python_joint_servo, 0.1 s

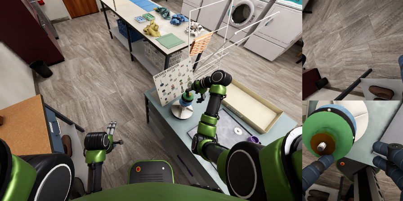R joints 19 16 112 42 -111 124, 527 -300 269, 0 0 -100, -52 -86 0, 53, tips 0 -35 145, 12 35 146, -12 36 146. L joints 2 -36 144 0 -108 -2, 316 224 193, 64 -1 -77, -77 1 -64, 126, tips 0 75 145, 12 -74 147, -12 -74 147. Torso joints 702. Base. Camera 100 -3 915, 54 -1 -84, -3 -100 0
right.servo_j([0.328, 0.277, 1.949, 0.740, -1.936, 2.163])
right.gripper.move(0.053)
right.move_thumb(0.000, -0.035, 0.145)
right.move_index(0.012, 0.035, 0.146)
right.move_middle(-0.012, 0.036, 0.146)
left.servo_j([0.030, -0.629, 2.517, -0.002, -1.892, -0.042])
left.gripper.move(0.126)
left.move_thumb(0.000, 0.075, 0.145)
left.move_index(0.012, -0.074, 0.147)
left.move_middle(-0.012, -0.074, 0.147)
torso.move(0.702)
base.move(0.000, 0.000, 0.000)

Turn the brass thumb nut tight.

right.servo_j([0.302, 0.317, 1.891, 0.725, -1.907, 2.167])
right.gripper.move(0.059)
right.move_thumb(0.000, -0.041, 0.146)
left.servo_j([0.028, -0.628, 2.516, -0.002, -1.893, -0.040])
